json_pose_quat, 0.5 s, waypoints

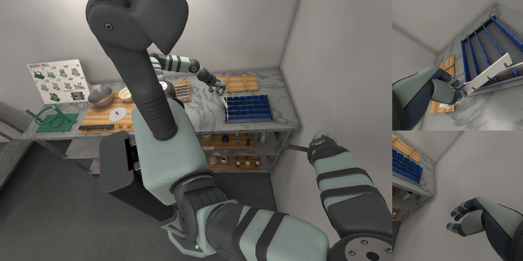R 483 -133 302, 14 8 -99, 85 49 17, 14, tips 13 26 105, 20 53 106, 5 52 106, -9 34 55. L 413 456 87, 0 -3 -100, -100 -8 0, 1, tips 12 -30 104, 19 -42 106, 6 -45 105, -8 -34 53. Base. Camera 85 -301 862, 9 58 -81, 93 -34 -13
{"right": {"position": [0.483, -0.133, 0.302], "rotation": [0.042, 0.498, 0.863, 0.073], "gripper": 0.014, "thumb": [0.013, 0.026, 0.105], "index": [0.020, 0.053, 0.106], "middle": [0.005, 0.052, 0.106], "ring": [-0.009, 0.034, 0.055]}, "left": {"position": [0.413, 0.456, 0.087], "rotation": [0.011, 0.735, -0.678, 0.012], "gripper": 0.001, "thumb": [0.012, -0.030, 0.104], "index": [0.019, -0.042, 0.106], "middle": [0.006, -0.045, 0.105], "ring": [-0.008, -0.034, 0.053]}, "base": [0.000, 0.000, 0.000]}

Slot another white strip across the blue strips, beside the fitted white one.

{"right": {"thumb": [0.012, 0.026, 0.105], "middle": [0.005, 0.052, 0.105]}, "left": {"position": [0.465, 0.389, 0.080], "rotation": [0.011, 0.639, -0.769, 0.016], "gripper": 0.000, "thumb": [0.013, -0.032, 0.104], "index": [0.020, -0.045, 0.105], "middle": [0.006, -0.044, 0.105]}}
